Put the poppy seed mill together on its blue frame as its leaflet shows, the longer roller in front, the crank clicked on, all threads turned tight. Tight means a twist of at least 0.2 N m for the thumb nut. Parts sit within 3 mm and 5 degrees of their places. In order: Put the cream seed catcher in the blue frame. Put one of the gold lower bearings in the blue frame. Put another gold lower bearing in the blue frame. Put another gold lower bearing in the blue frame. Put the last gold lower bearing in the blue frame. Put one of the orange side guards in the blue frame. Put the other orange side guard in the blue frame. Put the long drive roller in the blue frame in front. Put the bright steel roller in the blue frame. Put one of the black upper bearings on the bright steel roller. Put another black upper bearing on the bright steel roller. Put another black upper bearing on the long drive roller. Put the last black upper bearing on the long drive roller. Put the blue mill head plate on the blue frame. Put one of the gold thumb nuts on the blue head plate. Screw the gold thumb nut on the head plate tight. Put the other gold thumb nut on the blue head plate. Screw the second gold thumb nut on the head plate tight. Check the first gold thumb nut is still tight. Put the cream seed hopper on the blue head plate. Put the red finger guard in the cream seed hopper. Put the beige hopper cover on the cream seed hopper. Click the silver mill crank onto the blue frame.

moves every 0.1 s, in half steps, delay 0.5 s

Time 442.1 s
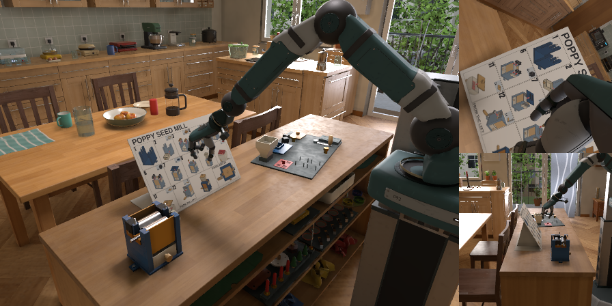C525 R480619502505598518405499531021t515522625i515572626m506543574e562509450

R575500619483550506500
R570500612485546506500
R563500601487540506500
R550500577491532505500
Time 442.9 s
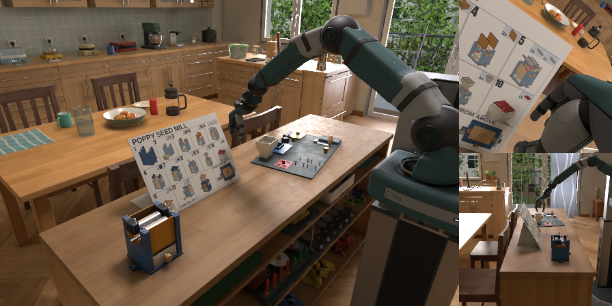C525 R510619551498599486451511587021t515522625i515572626m506543574e574518473

hold
hold
B495500500
B487500501
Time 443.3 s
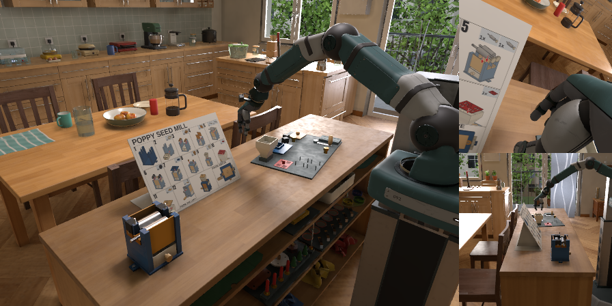C525 R516619561493598482464514592021t515522625i515572626m506543574e577523479

B478500501
B469500501
B460500502
B453500502
B447500503
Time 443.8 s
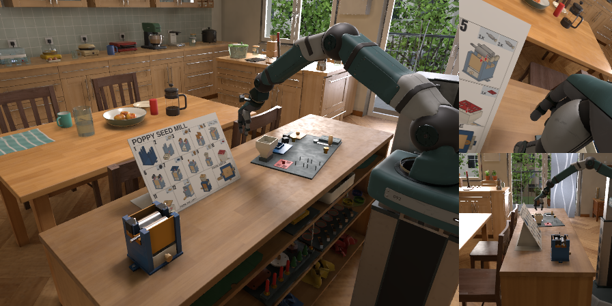C525 R516619561493598483464514592021t515522625i515572626m506543574e578523480

B442500503
B437500504
B433500504
B432500504
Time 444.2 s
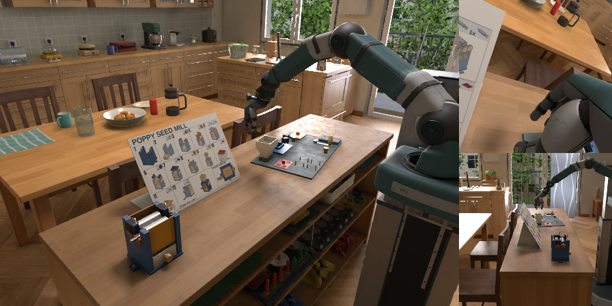C525 R525619570493598483463514592021t515522625i515572626m506543574e586523489

B432500504
B432500505
B434500505
B437500504
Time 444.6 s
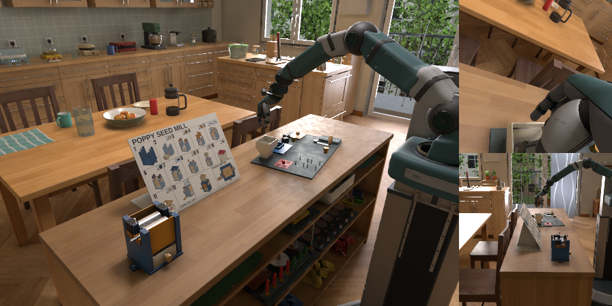C525 R541619587493598482462514592021t515522625i515572626m506543574e603523507

B442500504
B448500504
B454500503
B461500502
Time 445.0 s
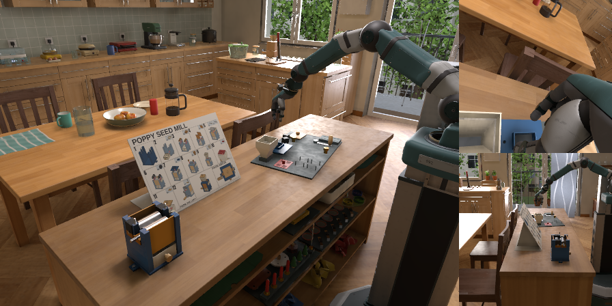C525 R560619608494598482461514591021t515522625i515572626m506543574e623523528

B470500502
B479500501
B488500501
hold
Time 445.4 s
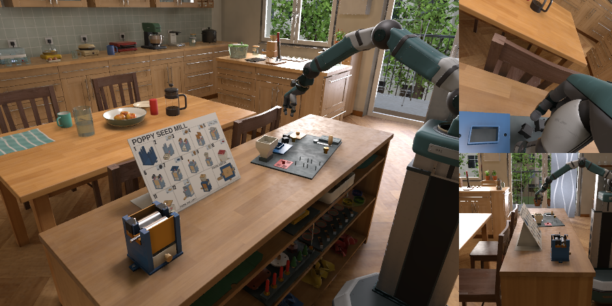C525 R576619626494598482460514591021t515522625i515572626m506543574e640523547

hold
hold
hold
hold
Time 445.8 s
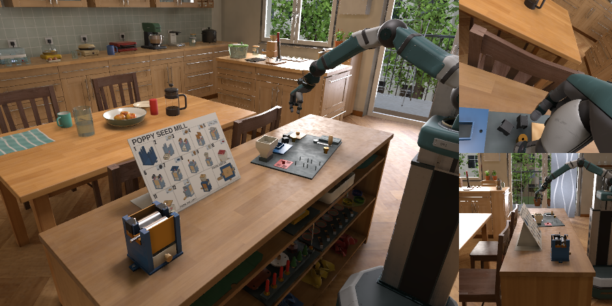C525 R584619636494598482460514590021t515522625i515572626m506543574e649523557

hold
hold
R495522507
R488546515500500500500
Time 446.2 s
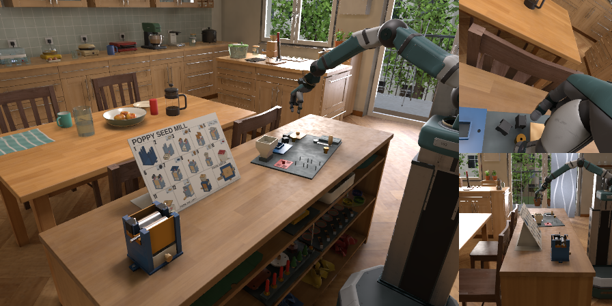C525 R585619636494598482459514590021t515522625i515572626m506543574e649523557

R481570524
R478582529
R478586529
R479582525
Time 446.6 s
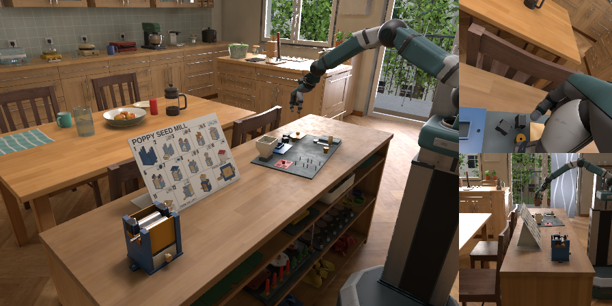C525 R585619636494598482459514590021t515522625i515572626m506543574e649523557

R483566520
R490546515
R495522507
hold
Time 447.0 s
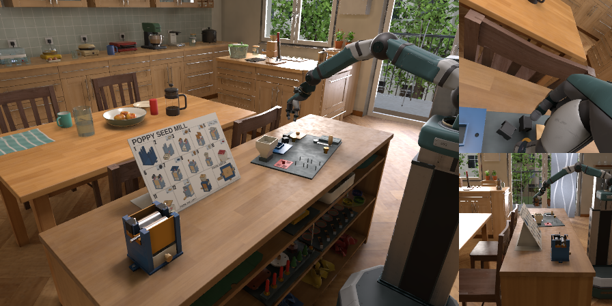C525 R581633641494598482459514590021t515522625i515572626m506543574e646537562

R500500500
hold
R500504502
R502524500
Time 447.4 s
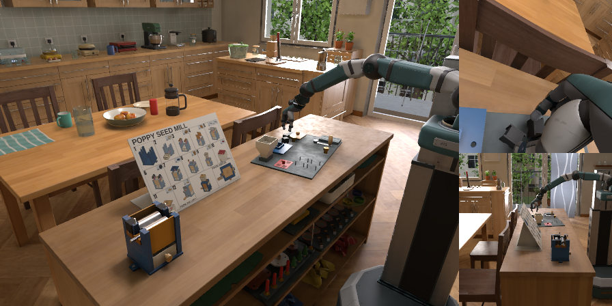C525 R578648645494598482459515590021t515522625i515572626m506543574e643555566

R502546498
R502552498
R502550498
R502542500
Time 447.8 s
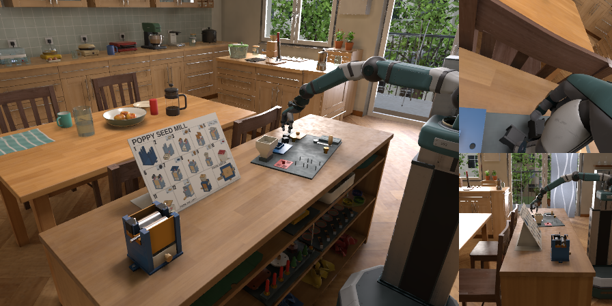C525 R577648646494598482459514590021t515522625i515572626m506543574e643556566

R500530500
R500516500
hold
hold
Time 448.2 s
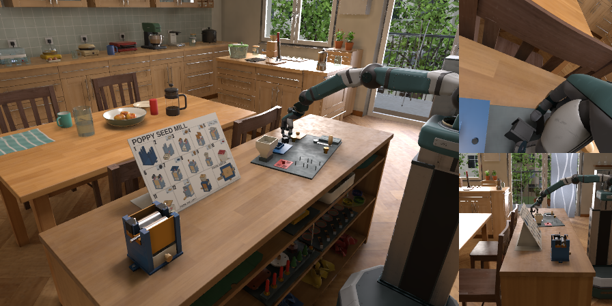C525 R578658646494598482459514590021t515522625i515572626m506543574e643563566

Rt500506500i500495500
hold
R500500498500502500500t500506500i500494500
Rt500505500i500494500
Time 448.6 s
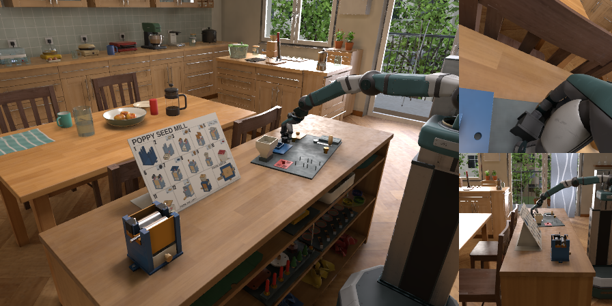C525 R578663646494598482459514590021t515522625i515572625m506543574e643570566

R500500500500500500500t500505500i500494500
Rt500505500i500494500
Rt500503499i500496499
Rt500507498i501493498m500500498
R500496500m500500497
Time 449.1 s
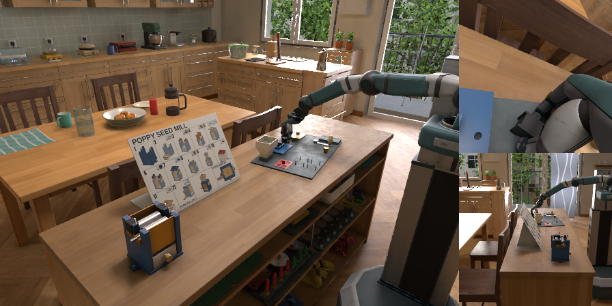C525 R578663646494598482460514591013t515527625i515568626m506543574e643569566

R500474500t500509498i501491498m500500497
R502450498m500500497
R522436489500502500500
R545440478500504500500t501508498m500500497
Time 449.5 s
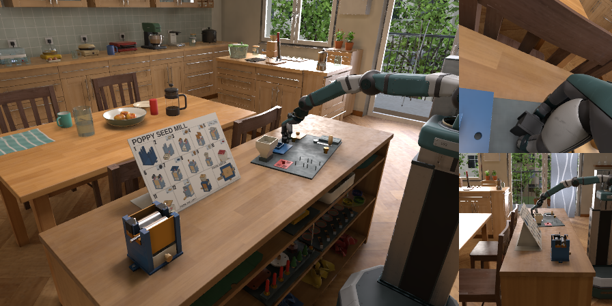C525 R578663646494598482460514591010t515529625i515564626m506543574e643570566

R569462465500506500500
R584490457498506498500m500500497
R578522462498506498500
R556544473m500500497
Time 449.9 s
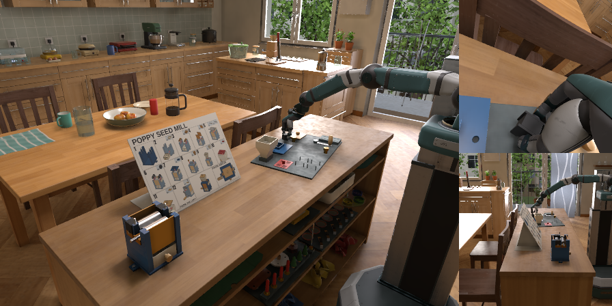C525 R578656645493598482460514591009t515530625i515564626m506544570e643563566

R530554486
R511552495498502500500
R502538500
R502522500500500500500
